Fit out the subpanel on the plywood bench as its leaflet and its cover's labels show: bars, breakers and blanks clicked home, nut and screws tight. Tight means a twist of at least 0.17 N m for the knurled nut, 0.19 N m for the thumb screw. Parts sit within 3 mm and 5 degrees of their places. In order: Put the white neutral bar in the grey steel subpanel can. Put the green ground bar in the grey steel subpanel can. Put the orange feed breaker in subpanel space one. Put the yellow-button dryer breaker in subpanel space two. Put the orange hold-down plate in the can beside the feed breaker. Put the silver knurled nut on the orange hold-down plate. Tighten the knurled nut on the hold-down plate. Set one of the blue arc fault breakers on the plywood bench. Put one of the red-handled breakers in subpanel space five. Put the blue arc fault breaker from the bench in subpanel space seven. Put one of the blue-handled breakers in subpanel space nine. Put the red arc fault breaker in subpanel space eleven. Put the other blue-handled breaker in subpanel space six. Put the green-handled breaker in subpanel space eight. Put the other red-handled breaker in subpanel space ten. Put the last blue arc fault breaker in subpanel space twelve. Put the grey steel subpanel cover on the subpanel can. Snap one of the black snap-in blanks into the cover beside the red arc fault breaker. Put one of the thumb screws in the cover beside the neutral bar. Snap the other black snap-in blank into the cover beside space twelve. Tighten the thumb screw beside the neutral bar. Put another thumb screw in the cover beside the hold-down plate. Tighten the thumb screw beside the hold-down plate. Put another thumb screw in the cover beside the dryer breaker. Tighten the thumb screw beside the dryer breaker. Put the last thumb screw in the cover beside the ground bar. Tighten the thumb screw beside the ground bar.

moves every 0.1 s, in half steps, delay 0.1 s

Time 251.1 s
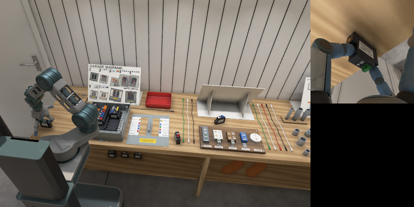C541 R312773518485596525403481514048t500467656i614500647m500534657r384500645e369661480

Rt500511496i493500505m500481493r507500505
Rt500512496m500479492r507500504
R499496502i499500501m500478491r506500503
R499488502t500513495i499500500m500477490r505500503
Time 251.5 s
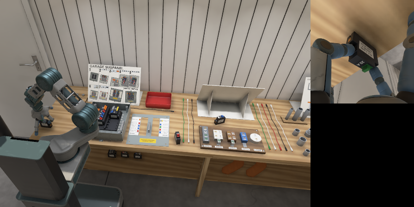C541 R312773518485596525403481514047t500468656i608500651m500534657r393500651e369661480

R500476500i499500500m500475490r506500503
R500464500t500514495m500474489r506500503
R500450500i495500503r506500503
R498442499i493500504
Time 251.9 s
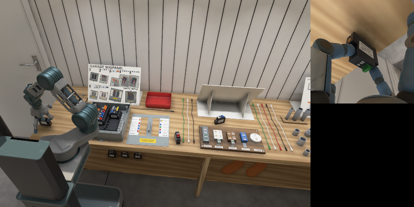C541 R312765518485596525403481514047t500468656i606500651m500534657r399500654e372657479

R500462500
R500486500
hold
Ri498500501m500473488r501500501
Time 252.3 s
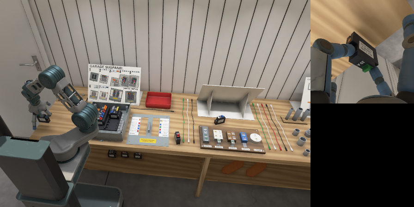C541 R312760518485596525403481514047t500468656i600500655m500534657r401500655e375656478

R500492500
R502454501
R506418502
R532420502
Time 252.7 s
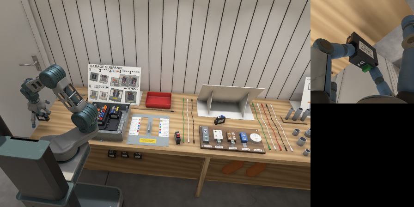C541 R312751518485596525403481514047t500468656i599500655m500534657r402500656e379653477

R557444505
R585472509
R602490510500498500500
R611500512
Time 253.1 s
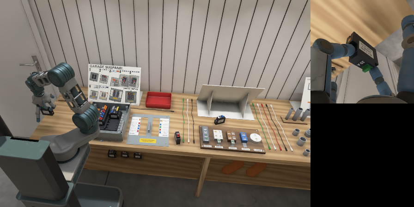C541 R329744520484595525403480513047t500468656i599500655m500534657r402500656e394648472

R611500512498498499500
R611498512
R611498512
R611500512499498502500
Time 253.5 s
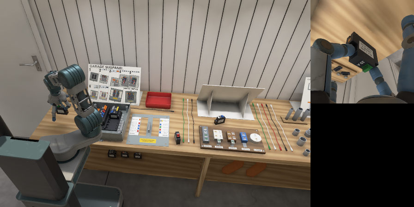C541 R353744522484596525403481512047t500468656i599500655m500534657r402500656e409646463

R611500512
R611500512
R611498512498500499500
R611498512498498499500
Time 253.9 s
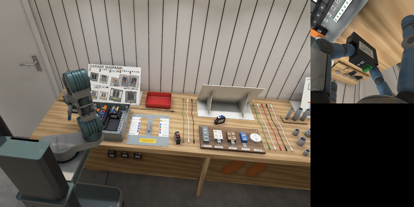C541 R377744524483596524403480511047t500468656i599500655m500534657r402500656e417645454

R611500512
R611500512
R611500512500500500500
R611500512
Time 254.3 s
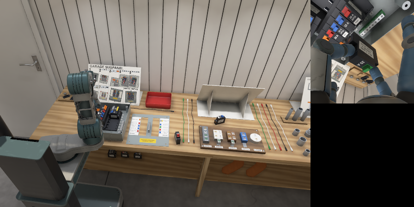C541 R400744527482596523403480510047t500468656i599500655m500534657r402500656e420645450

R609500510500498500500
R605500512e527510511
R599504510
R577518505500500500500
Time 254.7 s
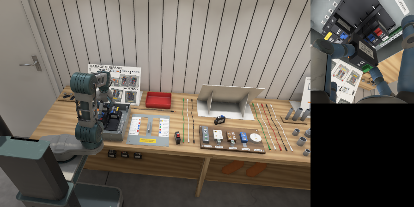C541 R423744529482596523403479509047t500468656i599500655m500534657r402500656e425647453

R551536507
R525554504
R510562500
R501566498
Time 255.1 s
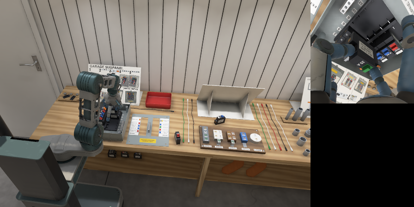C541 R430755530481596522403479509047t500468656i599500655m500534657r402500656e429650460

R498564499
R498538499
R498512499
hold
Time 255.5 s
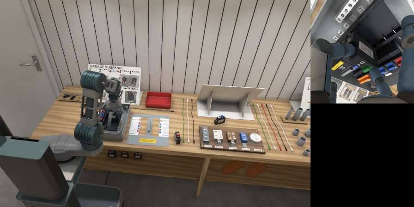C541 R430764530482596523403479509047t500468656i599500655m500534657r402500656e431652464

hold
hold
R500502503500498500500
R499506507
R501508508
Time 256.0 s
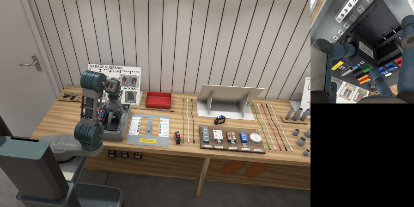C541 R430764530482596522402479508047t500468656i599500655m500534657r402500656e431652465

R501508506
R499510502499498502500i499500500m500472487
R500510500
R500510500500500500500
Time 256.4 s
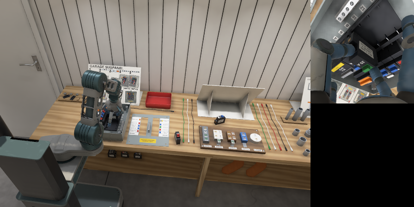C541 R430766531481596522403479507047t500468656i598500656m500534657r402500656e432654468

R500510500
R500512500
R500512500
R500510500
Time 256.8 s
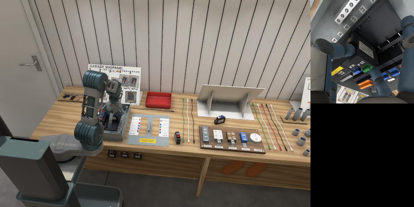C541 R430769531481596522403479507047t500468656i598500656m500534657r402500656e432654469

R500510500
R500512500
R500516500
R500520500t500512496i499500500m500472487
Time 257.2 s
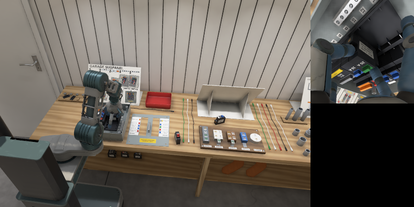C541 R430770531481596523403479507047t500469656i598500656m500535657r402500656e432655470

R500524500
R500526500t500513496m500473489
R500500503500500500500
R499500502498500499500
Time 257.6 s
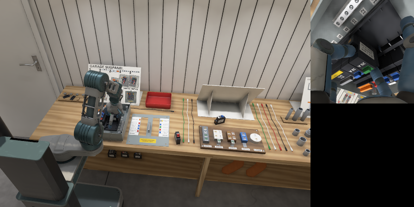C541 R431771531480595523403478507047t500470655i597500656m500536657r402500656e433655470

hold
hold
hold
hold
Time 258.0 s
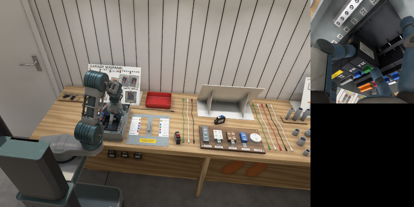C541 R431770531481595522403478507047t500470656i597500656m500536657r402500656e432655470

R497498500498500499500
R497494500
hold
hold
R499498502t500511496m500480492
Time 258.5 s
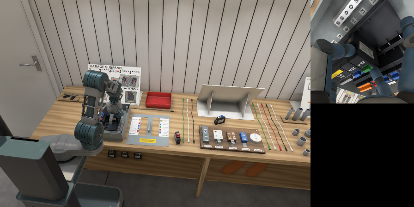C541 R430770531481596522402479507047t500469656i597500656m500535658r402500656e432655470

R499500502t500504499m500493498
Rt500499500m500501500
R499490502t500497500m500504500
R500454500t500496500m500505500
R500424500
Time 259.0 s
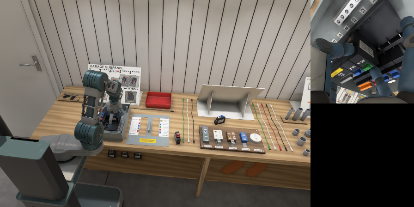C541 R430766531481596522402479507053t500465656i597500656m500538658r402500656e431653467

R500442497t500497500i509500496r491500495
Rt500497501i514500492r485500491
R500500500i518500489r484500490
Ri514500491r484500489
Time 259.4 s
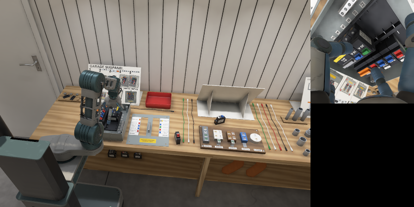C541 R430759531481596522402479507059t500462657i609500649m500540658r390500649e430651463

Rt500499500i510500493r488500491 B499500499
Ri508500494r491500493 B494500493
Ri507500494r495500495 B484500481
R502498497 B472501466
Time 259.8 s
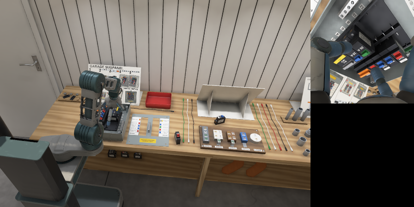C541 R432759527482596522403479509060t500461657i620500641m500540658r378500640e430651459

B461502453
Ri502500499r499500499 B452502444
R500498497 B445503438
B439504430
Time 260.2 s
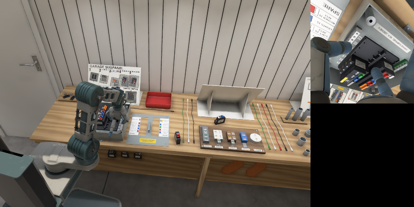C541 R445758496485596525406479525060t500461657i624500638m500540658r376500638e432651429

R501500498500502500500 B437504427
B437504428
R499500502 B438504430
B442504434
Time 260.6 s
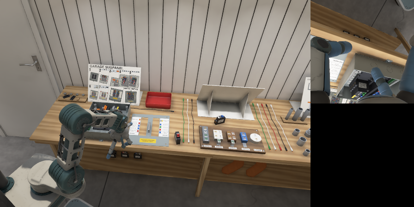C541 R454759452491596528414479547060t500461657i624500638m500540658r376500638e426651390

B449503442
B457502453
B467502464
R499500504 B478501475
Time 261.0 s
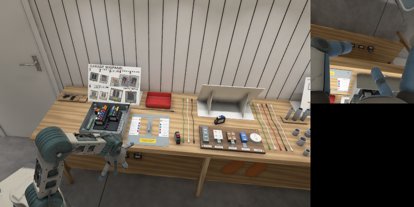C541 R453758420496596529422479559060t500461657i624500638m500540658r376500638e416651364

B490501490
R501502506 B503501495
B515500487
B525500471
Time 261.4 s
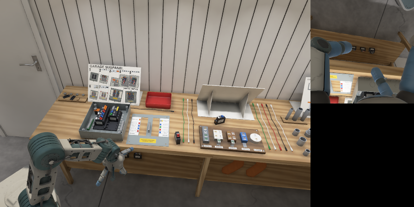C541 R455758418497596529424479561060t500461657i624500638m500540658r376500638e416651362

B536499459
B545498449
R503502500 B553497442
B559497438
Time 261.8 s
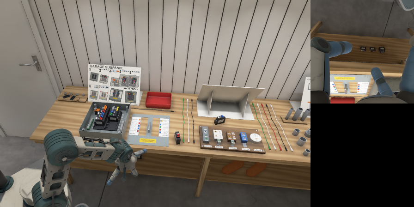C541 R476758416501596529433479572060t500461657i624500638m500540658r376500638e430651366

B563496435
B565496432
B565496432
B563496435
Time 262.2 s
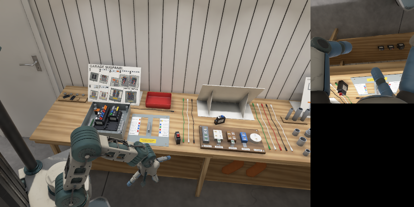C541 R506758408507596528449479583060t500461657i624500638m500540658r376500638e450651369

B559496439
B552497447
B544497457
B535498466
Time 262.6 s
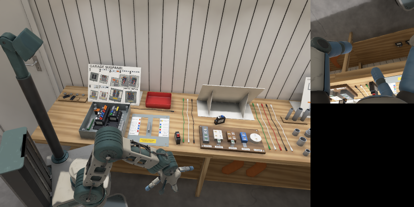C541 R529759397511596527464479591060t500461657i624500638m500540658r376500638e468651368

B524499478
R499498502 B513499490
R498498503
hold
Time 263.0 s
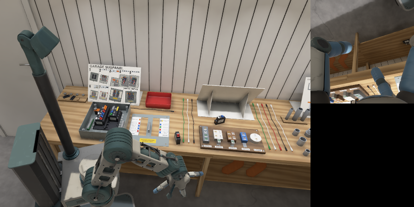C541 R536758394512596526468479592060t500461657i624500638m500540658r376500638e473651368

hold
hold
R504500544493502505500t500499500 B500500500
R507500587487504510500
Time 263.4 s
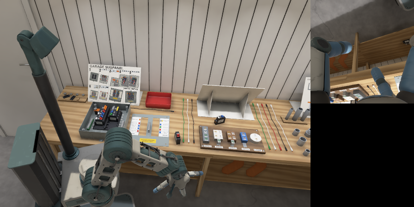C541 R535758397511596525469480593060t500460657i624500638m500540658r376500638e474651370

R511500611484504513500
R511498608484504513500
R509498604484506513500
R509500607483506512500
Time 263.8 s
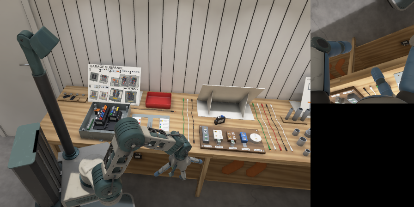C541 R537758420502599513474488596061t500460657i624500638m500540658r376500638e484652385

R509502607483504512500
R509500604486504512500
R509500604486504512500
R511500606484504510500
